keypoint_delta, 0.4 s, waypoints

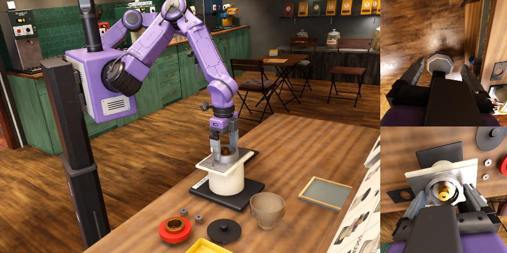R 78 471 930, 0 100 1, -63 0 -78, 94. L 44 380 1589, 0 100 0, 52 0 -85, 94. Base. Camera 633, -3 38 93, 100 8 0

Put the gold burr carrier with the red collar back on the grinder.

R480426476494501492506501506 L499500500 B500500500
